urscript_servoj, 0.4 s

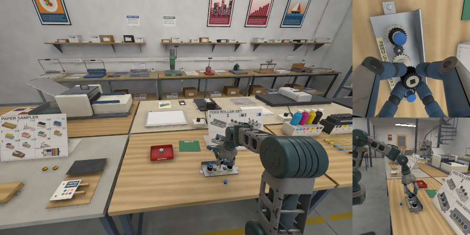R joints 77 -61 11 113 1 39 47, 504 -276 91, 29 -9 -95, 43 -88 21, 27, tips 0 -23 157, 23 0 156, 0 23 157, -23 0 157. Torso joints 564. Base. Camera 27 138 702, 84 -24 -49, -27 -96 0
servoj([1.3381, -1.0709, 0.1838, 1.9653, 0.0111, 0.6844, 0.8202])
rq_move(211)
set_thumb([0.000, -0.023, 0.157])
set_index([0.023, 0.000, 0.156])
set_middle([0.000, 0.023, 0.157])
set_ring([-0.023, 0.000, 0.157])
set_torso([0.564])
set_base([0.000, 0.000, 0.0000])

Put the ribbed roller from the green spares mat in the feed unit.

servoj([1.3359, -1.0742, 0.1905, 1.9792, 0.0245, 0.6698, 0.8222])
rq_move(235)
set_thumb([0.000, -0.015, 0.153])
set_index([0.011, 0.000, 0.151])
set_middle([0.000, 0.011, 0.151])
set_ring([-0.010, 0.000, 0.151])
set_base([0.000, 0.000, 0.0001])
